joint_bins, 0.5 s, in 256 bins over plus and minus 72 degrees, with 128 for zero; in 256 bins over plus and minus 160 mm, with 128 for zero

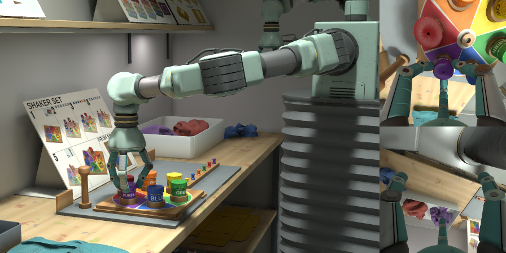R joints -27 133 28 114 -81 84 105, 408 -324 306, 0 0 -100, 0 100 0, 142, tips 0 -82 147, 71 41 147, -71 41 147. L joints 72 73 -83 84 -123 95 -145, 446 534 72, 0 0 -100, -60 -80 0, 39, tips 0 28 146, 20 -17 145, -25 -12 146. Torso joints 396. Base. Camera -368 1642 447, 49 -86 -16, -87 -50 0

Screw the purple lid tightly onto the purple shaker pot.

128 128 128 128 128 128 128 255 128 128 128 128 128 128 128 128 128 126 129 132 129 126 131 166 75 128 129 128 129 128 128 127 128 128 128 128 128 128
